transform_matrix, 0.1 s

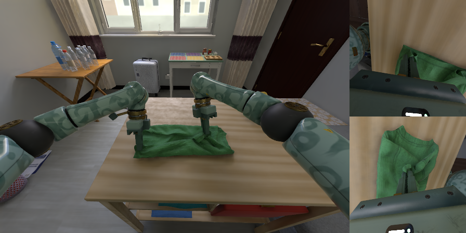R 604 -141 41, -39 -18 -90, -82 -37 43, 4. L 529 142 31, -43 0 -90, 90 1 -43, 3. Base. Head 0 39. Camera 237 0 424, 78 0 -63, 0 -100 0
right matrix: 0.414 -0.821 -0.393 0.604 -0.910 -0.374 -0.178 -0.141 -0.001 0.432 -0.902 0.041; gripper: 0.004
left matrix: -0.007 0.904 -0.427 0.529 1.000 0.006 -0.003 0.142 0.000 -0.427 -0.904 0.031; gripper: 0.003
base: 0.000 0.000 0.000
head: -0.001 0.680

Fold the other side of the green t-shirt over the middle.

right matrix: 0.413 -0.821 -0.395 0.596 -0.911 -0.373 -0.177 -0.141 -0.002 0.433 -0.901 0.039
left matrix: -0.007 0.904 -0.427 0.529 1.000 0.006 -0.003 0.141 0.000 -0.427 -0.904 0.031
